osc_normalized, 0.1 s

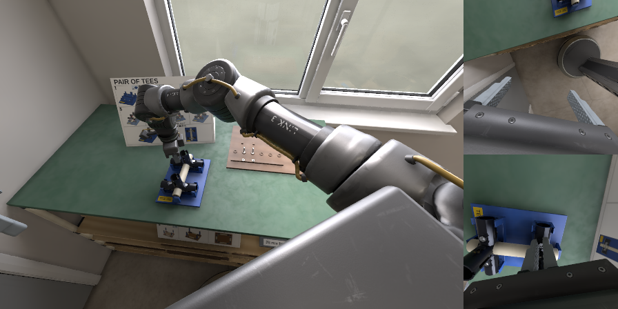R 624 -28 76, 0 0 -100, 98 -20 0, 10. L 420 291 334, 0 0 -100, -87 -50 0, 110. Base. Camera 119 -32 655, 57 -27 -77, -43 -90 0

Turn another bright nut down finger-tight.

[0.008, -0.005, 0.000, 0.000, 0.000, -0.350, 0.83, 0.000, 0.000, 0.000, 0.000, 0.000, 0.000, -1.00, 0.000, 0.000, 0.000]
